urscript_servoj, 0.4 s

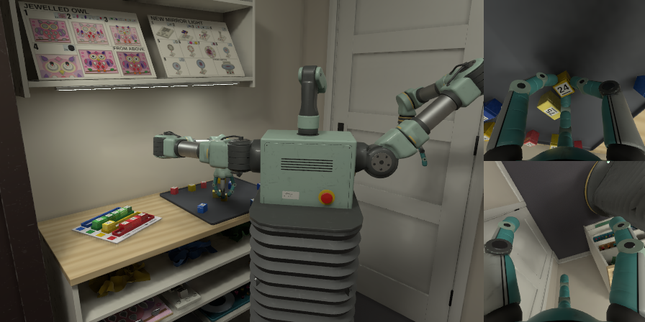R joints -8 133 10 122 -75 81 98, 347 -363 238, 0 0 -100, 0 100 0, 142, tips 0 -82 147, 71 41 147, -71 41 147. L joints 87 71 -94 116 -125 100 -156, 408 374 34, 0 0 -100, -99 -16 0, 25, tips 0 19 145, 20 -9 145, -19 -8 146. Torso joints 291. Base. Camera -1050 -6 584, 95 19 -25, 20 -98 -1
servoj([-0.1412, 2.3221, 0.1663, 2.1251, -1.3164, 1.4058, 1.7134]) # right
rq_move(0) # right
set_thumb([0.000, -0.082, 0.147]) # right
set_index([0.071, 0.041, 0.147]) # right
set_middle([-0.071, 0.041, 0.147]) # right
servoj([1.5110, 1.2310, -1.6446, 2.0230, -2.1886, 1.7507, -2.7265]) # left
rq_move(210) # left
set_thumb([0.000, 0.019, 0.145]) # left
set_index([0.020, -0.009, 0.145]) # left
set_middle([-0.019, -0.008, 0.146]) # left
set_torso([0.291])
set_base([0.000, 0.000, 0.0000])

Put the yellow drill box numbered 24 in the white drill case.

servoj([-0.1393, 2.3220, 0.1658, 2.1266, -1.3165, 1.4059, 1.7140]) # right
servoj([1.6376, 1.3170, -1.6042, 2.0729, -2.1669, 1.9277, -2.6943]) # left
rq_move(237) # left
set_thumb([0.000, 0.017, 0.144]) # left
set_index([0.010, -0.006, 0.142]) # left
set_middle([-0.009, -0.005, 0.142]) # left
